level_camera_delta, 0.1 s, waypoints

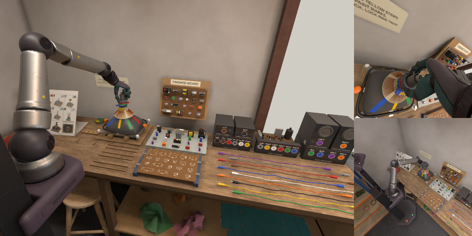R -333 453 1110, -2 100 0, 64 2 77, 42, tips 16 17 124, 24 74 125, 7 74 125, -10 42 56, -22 42 51. Base. Camera 708, 1 46 89, 100 -3 0

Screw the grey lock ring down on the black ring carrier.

R499501500499572498485t501523495i499490498m500489497r500500500l500500500 B500499500
